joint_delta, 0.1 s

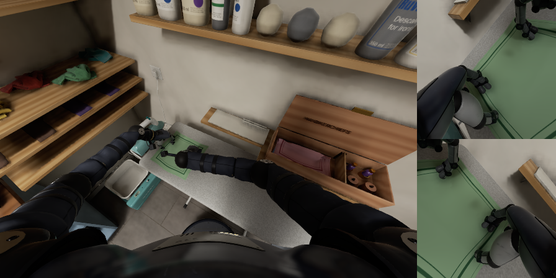R joints 43 -3 -87 68 6 -79 95, 493 94 894, 0 0 -100, 98 -22 0, 44, tips 15 17 124, 24 76 126, 6 76 125, -10 40 66, -21 39 59. L joints 35 36 -48 63 78 -45 -47, 586 247 894, 0 0 -100, -66 75 -1, 43, tips 15 -17 124, 23 -76 125, 6 -75 125, -10 -40 66, -22 -39 59. Torso joints 901. Base. Head 0 54. Camera 122 0 1603, 58 0 -81, 0 -100 0

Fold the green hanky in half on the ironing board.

R500499500496501502499492t500504500i500496500m500496500r500500500l500500500 L501498500493502499494492t500497500i500504500m500505500r500500500l501500500 B500500500
